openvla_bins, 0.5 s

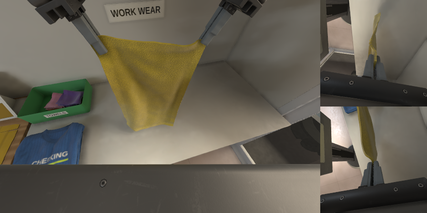R 120 -180 282, -42 57 71, -17 -82 55, 3. L -141 -142 255, 26 51 82, -18 -81 55, 4. Base. Head 0 56. Camera 668, 0 -56 -83

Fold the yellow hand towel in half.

128 122 136 128 128 128 13 125 124 138 128 121 133 12 128 128 128 128 128
